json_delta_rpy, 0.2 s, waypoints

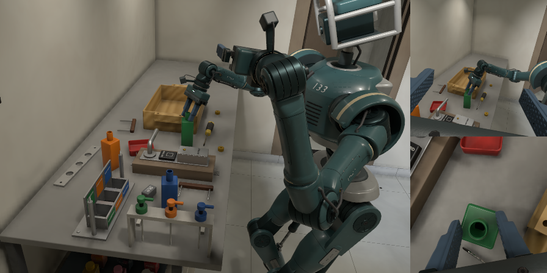R 463 -348 136, 38 18 -91, 44 -90 1, 44. L 398 226 554, 5 -100 -7, -99 -4 -14, 110. Base. Camera 600 960 748, -14 -87 -47, -99 13 6

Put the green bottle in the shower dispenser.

{"right": {"position": {"x": 0.0, "y": 0.0, "z": 1.0}, "grip": 0.03}, "left": {"position": {"x": 0.0, "y": 0.0, "z": -0.1}}}
